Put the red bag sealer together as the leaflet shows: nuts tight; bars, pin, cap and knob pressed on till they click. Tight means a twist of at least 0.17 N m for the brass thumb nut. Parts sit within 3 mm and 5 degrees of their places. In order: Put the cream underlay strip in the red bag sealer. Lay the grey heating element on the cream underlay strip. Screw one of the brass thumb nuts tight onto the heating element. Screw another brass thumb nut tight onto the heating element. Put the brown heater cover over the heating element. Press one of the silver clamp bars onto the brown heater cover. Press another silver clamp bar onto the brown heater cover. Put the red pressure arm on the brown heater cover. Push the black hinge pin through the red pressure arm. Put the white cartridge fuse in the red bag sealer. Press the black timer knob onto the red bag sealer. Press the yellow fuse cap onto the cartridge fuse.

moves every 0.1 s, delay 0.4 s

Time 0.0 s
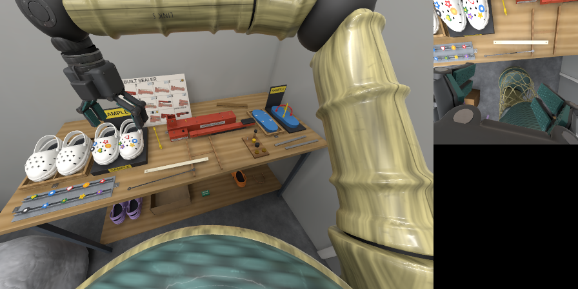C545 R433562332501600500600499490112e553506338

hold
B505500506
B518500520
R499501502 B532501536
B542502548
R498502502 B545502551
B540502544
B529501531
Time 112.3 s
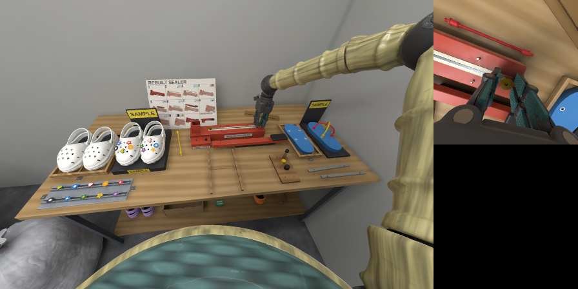C545 R565632424499600500594501534030e610516329

R500500500500449500500e514517500
R499500499500449500500
R499500499500450500500e512516500
R500500500501449499500
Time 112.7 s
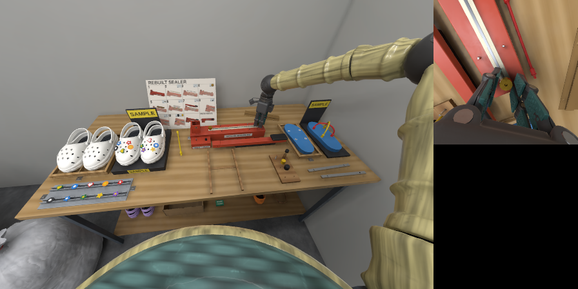C545 R566632424499600500543500590030e618523328

R500500500501449500500e510514500
R499500499500449500500
R500500500500450500500e508513500
R500500500500450499500
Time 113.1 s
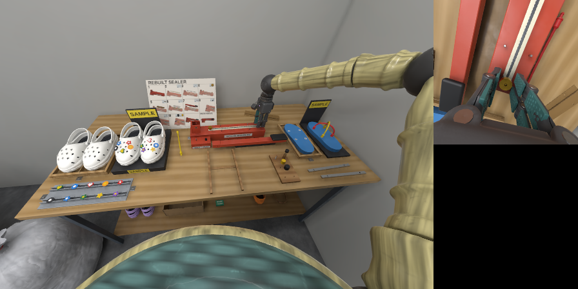C545 R566632424499600500467500595030e623529328

R500500500501449500500e508513500
R499499500500451500500
R500500500500461500500e505510500
R499499500500473500500
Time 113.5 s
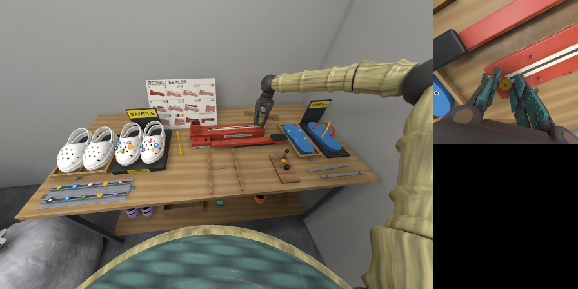C545 R566632424500600500410500545030e626535328

R500500499500486500500
hold
hold
hold
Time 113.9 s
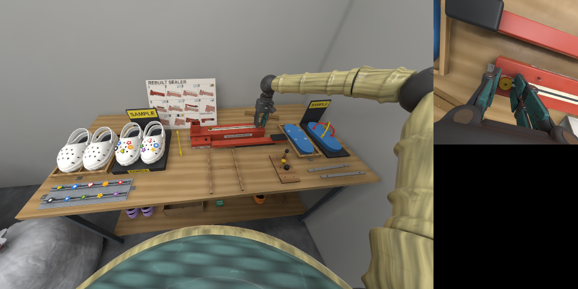C545 R565632424500600500401500485030e628538328

R499500500500522500487
R499500500500544500500e495491500
R499499500500551500500
R499499500500551500500e494489500
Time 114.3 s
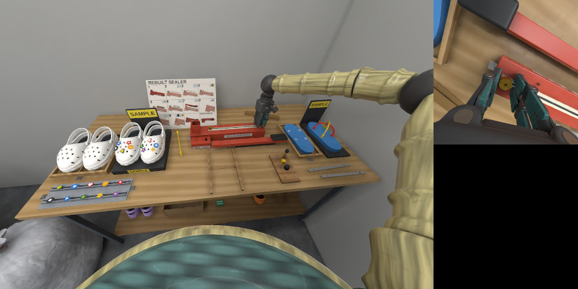C545 R566632424500600500404500473030e629539328

R499499500500551500500
R499499500500551500495e492488500
R499499500500551500500
R499499499500551500500e491486500
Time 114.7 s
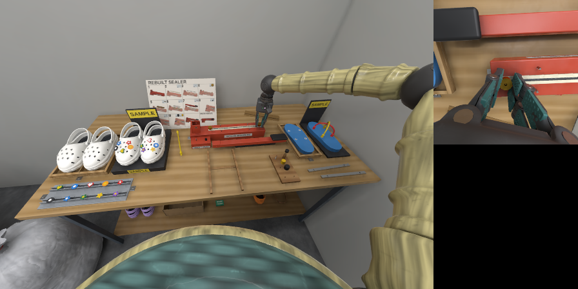C545 R566632424500600500406500534021e627536328

R499499499500551500500
R499499500500550500500e489487501
R499499500499541500500
R499499500499531500500
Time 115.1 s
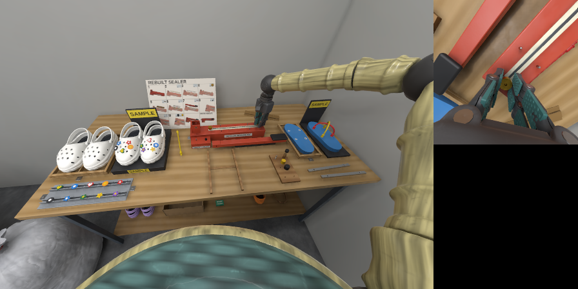C545 R566632424500600500457500590021e623530328

R499499500500527500500
R499499499500527500500e494492500
R499499499500527500500
R498499499500526500500
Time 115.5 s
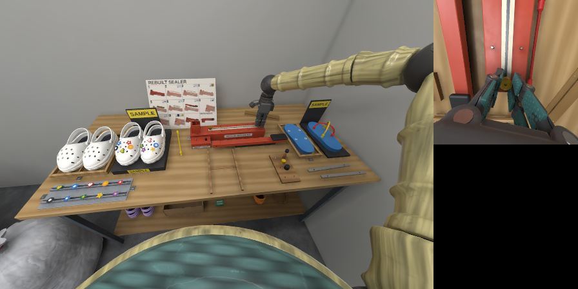C545 R566632424500600500528501596021e618524328

R498499500500526500500e492492500
R498499500500526500500
R498499499500526500500
R498499499500527500500e491492500
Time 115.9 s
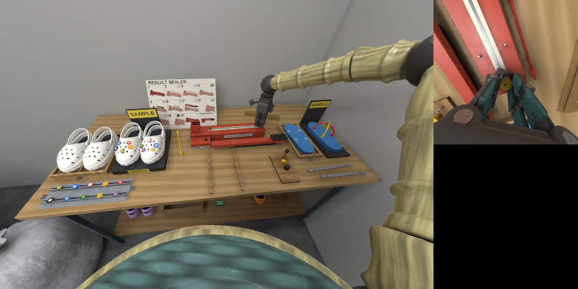C545 R566632424499600500564500577021e615520328

R498499499500527500500
R498499500500526500500
R498499500499526500500
R498499500500526500500e490492501
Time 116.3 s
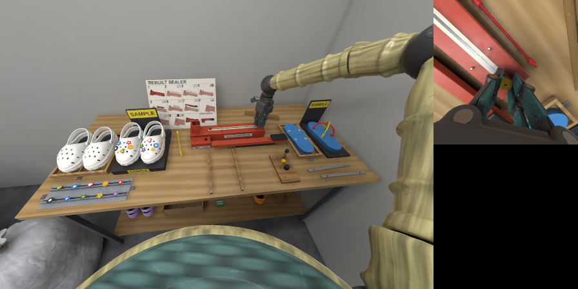C545 R566632424500600500589500545021e611516329

R498499499500526500500
R498499499500526501500
R498499500500520501500
R498499500500512500500
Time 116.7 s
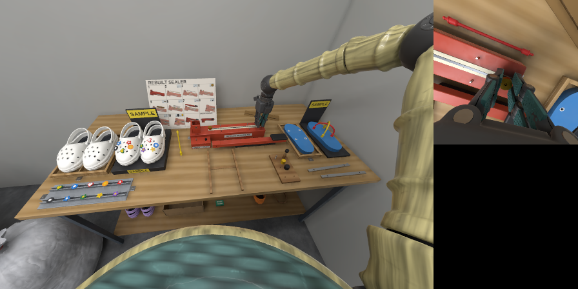C545 R566632424500600500600500507021e606513329

R498499500500509500500
R498499500500509500500
R498499500500509500500
R499499500500498500500
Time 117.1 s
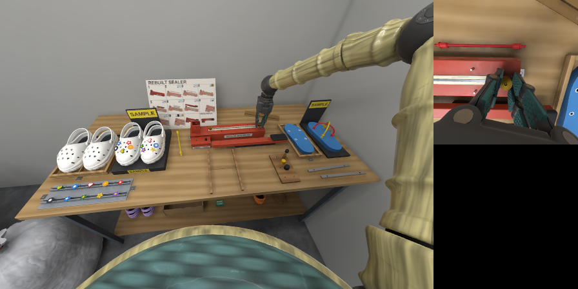C545 R566632424499600500598501479021e603510329

hold
hold
hold
hold
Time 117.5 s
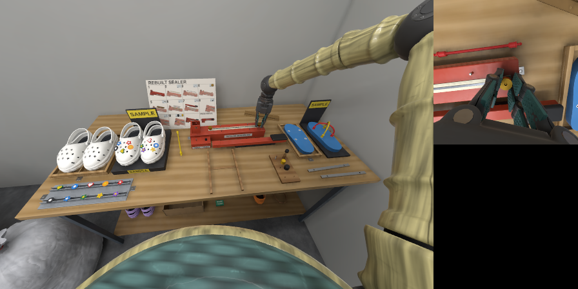C545 R566632424500600500595500470021e601509329

R499500500500499500510
hold
hold
hold
hold
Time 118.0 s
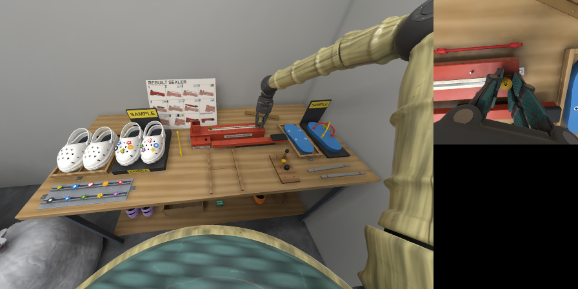C545 R566632424500600500596500472021e601509329

hold
hold
R500497499
R501493499
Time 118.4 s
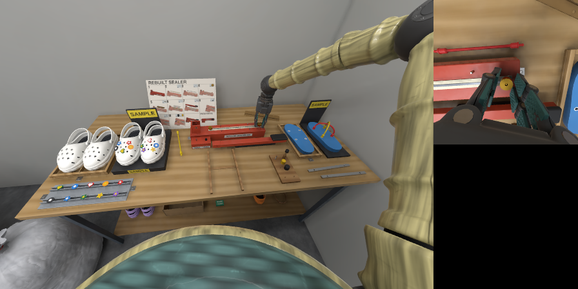C545 R566633424500600500596500473031e601509329

R501489500500499500500
R500487502500498500500
R501487505500496500500
R503489508500493500500
R504493512500489500500
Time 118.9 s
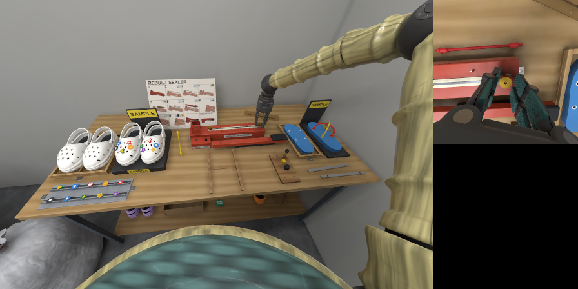C545 R566630424500600500596500473031e601508328

R505497516500486500503e507514506
R506501518500484500500e507518508
R507504519500483500500e505520509
R507504520501483500500
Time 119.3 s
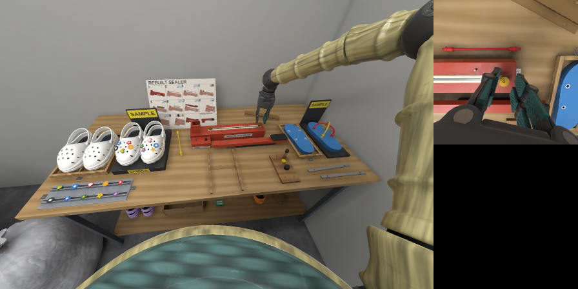C545 R567625428500600500599500484031e603509329

R507504520501482500500
R507504519500482500500
R507504519500482500503
R507505520501482499500
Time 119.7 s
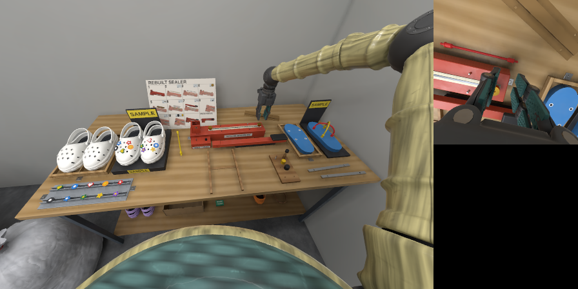C545 R570626435499600500600501506034e604515331

R506505520501483499500
R506504520500483500500
R507504519500482500500
R507504520501482500500e498522509
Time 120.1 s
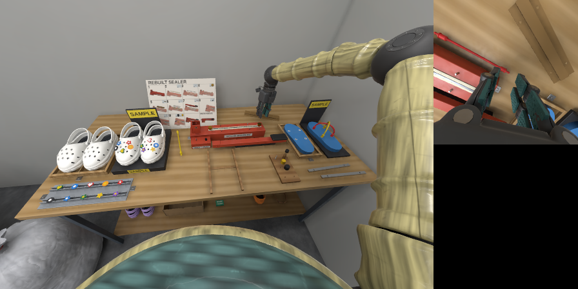C545 R574628445500600500593500537037e604526337

R507504520501482500503
R507505519500483500500
R506505520501482499500
R507504520501482499500
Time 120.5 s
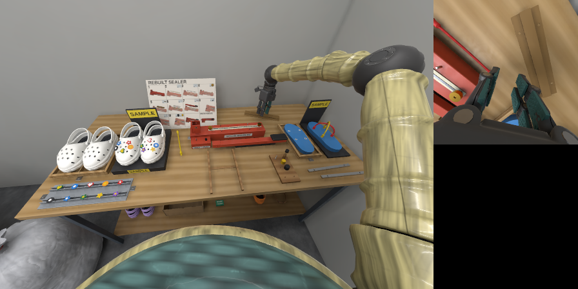C545 R577630454499600500580501560037e602535342

R507503520501483500500
R506505519500483500500
R506506518500484500500
R505508515501486499503
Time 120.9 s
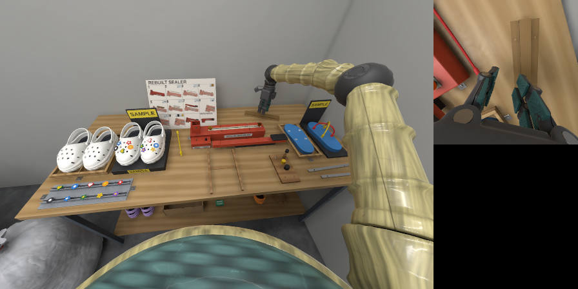C545 R581632463500600500560500580040e598545347

R505509511501489499500
R502509508501493500500
R501509505500496500500
R500507502
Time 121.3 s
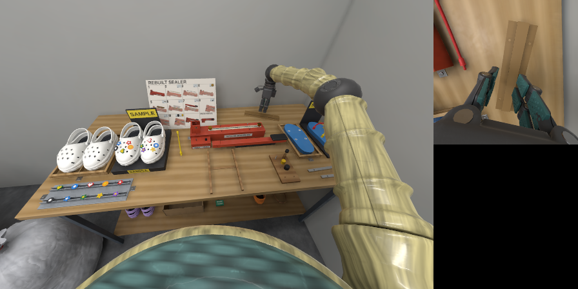C545 R584635470500600499539501592040e590557352

R499505500
hold
R500500500
hold
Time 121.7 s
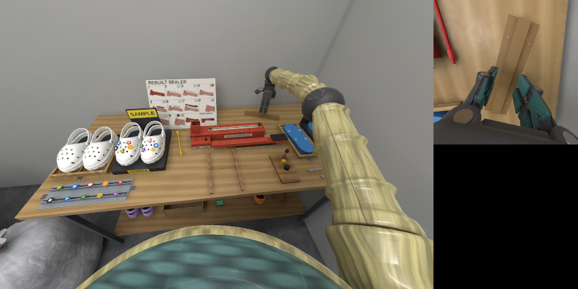C545 R585639473499600499532501595043e586563354

hold
hold
hold
hold
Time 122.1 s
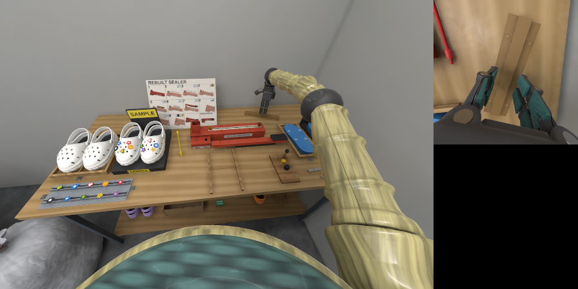C545 R585640473500600500532500595043e586564354

R500502500
R500506500500499500500
R500510501
R500513502501499500500
R499514501
R500513500500500500500
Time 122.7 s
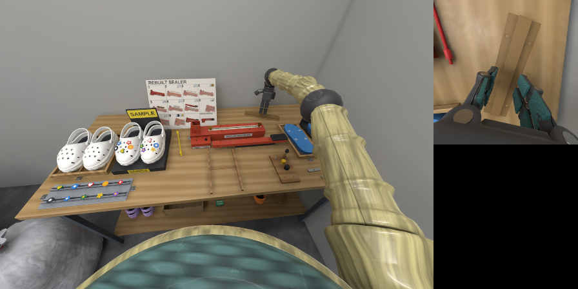C545 R585641473500600500532500595043e586564354

R500509500
R500506500
hold
hold
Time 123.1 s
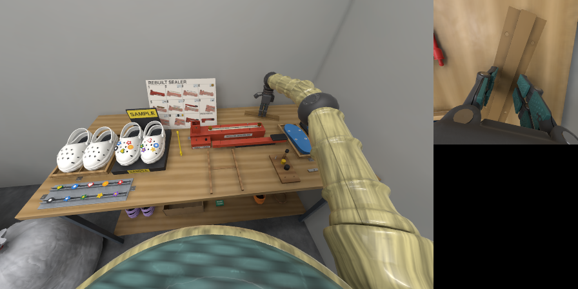C545 R585647474500600500531500595043e585568355

R499500500500500500479
hold
hold
R500501499
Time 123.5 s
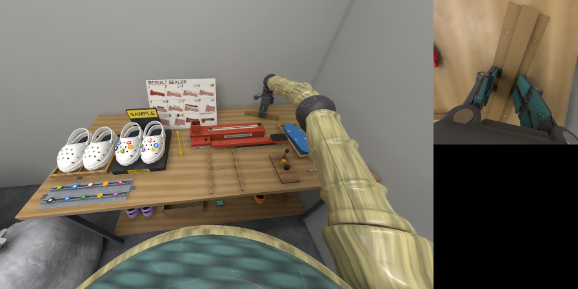C545 R585648474500600500531500595043e584569355

hold
R500501500500500500494
hold
hold
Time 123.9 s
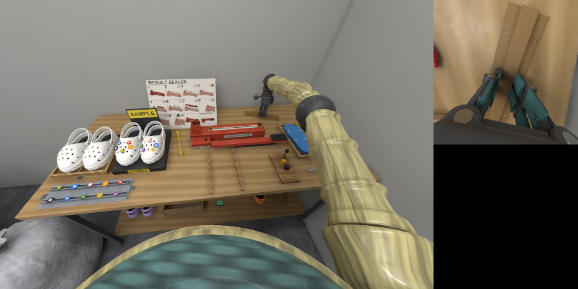C545 R585648474500600500531500595027e584569355

R500498499
R499494499
R496487496500499500500
R491481491500498500500e517477494
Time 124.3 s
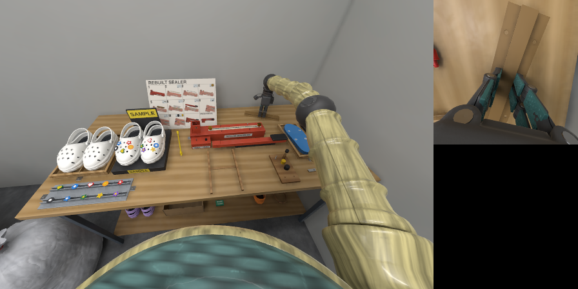C545 R585648474500600500531500595027e584569355

R486473485500497500500e522465490
R481469481500496500500e520458488
R476467475500495500500e521455485
R471469470499494501500
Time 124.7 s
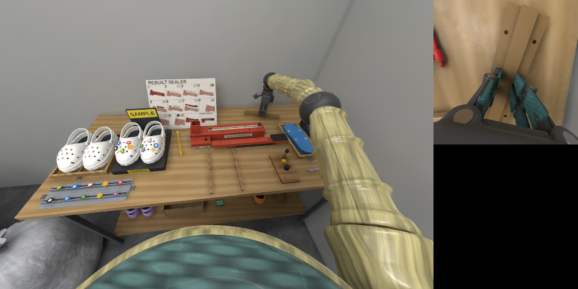C545 R583644472500600500530500595027e589563353

R469472468499493501500
R468479467499493500500
R465487465499493500500
R464492463499493500500e509475486
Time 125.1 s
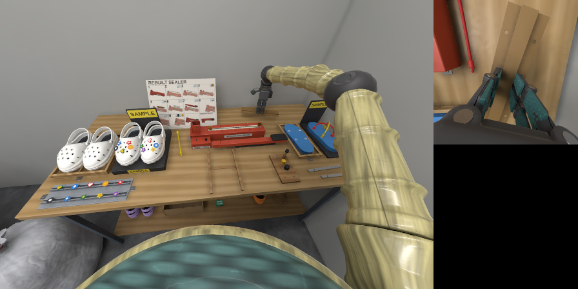C545 R573631461500600501523499597027e598544347

R463496462500492501500e508479488
R463499462500492501500e504481490
R462500461499492500500e501483492
R462500462499492500500
